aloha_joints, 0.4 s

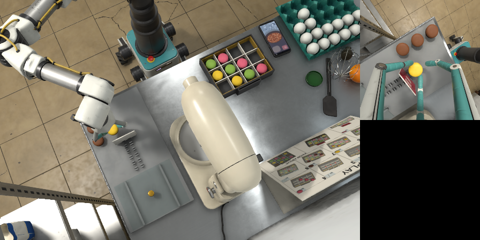R joints 113 60 -99 99 106 -102 -79, 552 -384 66, -17 1 -99, -46 88 9, 41, tips 0 -28 199, 21 12 198, -25 16 199. Torso joints 283. Base. Camera 966 -275 1189, -26 11 -96, 48 87 -3
[1.970, 1.053, -1.736, 1.721, 1.842, -1.780, -1.377, 0.24, 0.000, -0.028, 0.199, 0.021, 0.012, 0.198, -0.025, 0.016, 0.199, 0.283, 0.000, 0.000, 0.000]

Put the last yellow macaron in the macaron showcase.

[2.027, 0.953, -1.703, 1.789, 1.952, -1.785, -1.096, 0.15, 0.000, -0.024, 0.199, 0.021, 0.012, 0.198, -0.021, 0.010, 0.198, 0.282, 0.000, 0.000, 0.000]
